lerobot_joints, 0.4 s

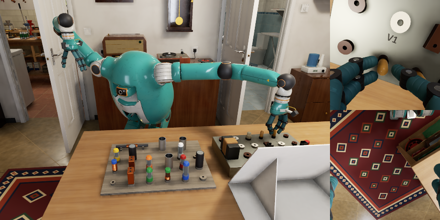R joints 24 134 47 117 -34 97 148, 301 -218 315, 0 0 -100, 0 100 0, 126, tips 0 -75 146, 12 74 147, -12 74 147. L joints 134 138 -114 50 -84 92 -99, 113 818 90, 0 0 -100, 79 -61 0, 18, tips 0 17 146, 12 -18 147, -12 -17 147. Torso joints 375. Base. Camera 1157 780 610, -81 -41 -41, -45 89 0
{"right_j1.pos": 23.6, "right_j2.pos": 134.5, "right_j3.pos": 46.9, "right_j4.pos": 117.5, "right_j5.pos": -34.4, "right_j6.pos": 96.6, "right_j7.pos": 148.4, "right_grip.pos": 100, "right_thumb_x.pos": 0.0, "right_thumb_y.pos": -74.9, "right_thumb_z.pos": 145.6, "right_index_x.pos": 11.5, "right_index_y.pos": 73.6, "right_index_z.pos": 146.7, "right_middle_x.pos": -11.5, "right_middle_y.pos": 73.6, "right_middle_z.pos": 146.7, "left_j1.pos": 133.7, "left_j2.pos": 137.5, "left_j3.pos": -113.6, "left_j4.pos": 49.5, "left_j5.pos": -84.0, "left_j6.pos": 91.7, "left_j7.pos": -99.4, "left_grip.pos": 14, "left_thumb_x.pos": 0.0, "left_thumb_y.pos": 17.3, "left_thumb_z.pos": 145.9, "left_index_x.pos": 11.5, "left_index_y.pos": -18.0, "left_index_z.pos": 146.6, "left_middle_x.pos": -11.5, "left_middle_y.pos": -17.0, "left_middle_z.pos": 146.5, "t1.pos": 375.3, "forward.pos": 0.0, "left.pos": 0.0, "turn_left.pos": 0.0}

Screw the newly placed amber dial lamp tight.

{"right_j1.pos": 23.5, "right_j2.pos": 134.5, "right_j3.pos": 46.8, "right_j4.pos": 117.5, "right_j5.pos": -34.4, "right_j6.pos": 96.5, "right_j7.pos": 148.4, "right_grip.pos": 100, "right_thumb_x.pos": 0.0, "right_thumb_y.pos": -74.9, "right_thumb_z.pos": 145.6, "right_index_x.pos": 11.5, "right_index_y.pos": 73.6, "right_index_z.pos": 146.8, "right_middle_x.pos": -11.5, "right_middle_y.pos": 73.6, "right_middle_z.pos": 146.8, "left_j1.pos": 133.1, "left_j2.pos": 136.7, "left_j3.pos": -114.6, "left_j4.pos": 48.5, "left_j5.pos": -82.6, "left_j6.pos": 90.9, "left_j7.pos": -51.2, "left_grip.pos": 14, "left_thumb_x.pos": 0.0, "left_thumb_y.pos": 16.6, "left_thumb_z.pos": 145.9, "left_index_x.pos": 11.5, "left_index_y.pos": -17.0, "left_index_z.pos": 146.6, "left_middle_x.pos": -11.5, "left_middle_y.pos": -16.7, "left_middle_z.pos": 146.5, "t1.pos": 375.8, "forward.pos": 0.0, "left.pos": -0.1, "turn_left.pos": 0.0}
